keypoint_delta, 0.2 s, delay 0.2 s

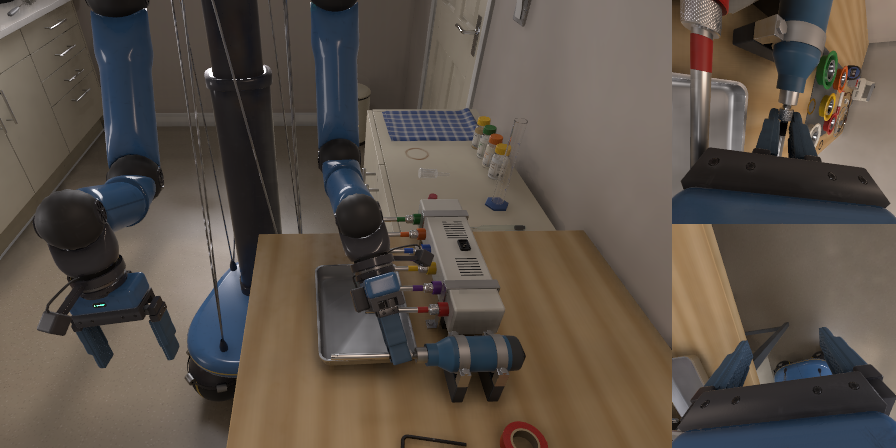R -285 564 400, 18 97 -18, -98 18 -2, 94. L 106 586 416, 28 65 -71, 2 -74 -67, 17. Camera 1520, 1 62 78, 100 -1 0

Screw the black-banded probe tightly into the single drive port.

R500500500 L501475467498570572499533557
